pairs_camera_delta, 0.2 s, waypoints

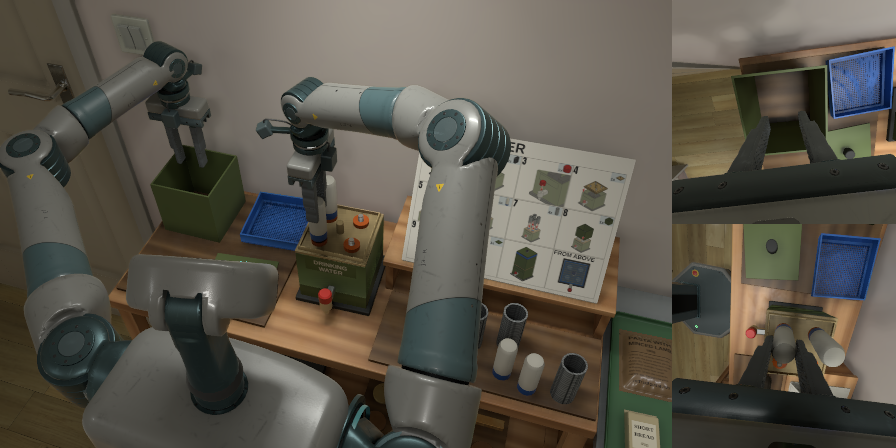R -39 -31 1305, 4 69 73, 32 -70 64, 35. L -337 -153 1519, 5 69 72, 95 18 -23, 46. Base. Camera 1175, -4 -69 -72

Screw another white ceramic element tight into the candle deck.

R: position x=+0 y=+1 z=+1 rotation rx=-0.8 ry=-7.2 rz=-7.8 grip=+15 | L: position x=+0 y=+0 z=+0 | base forward=+0 left=+0 turn_left=+0.0
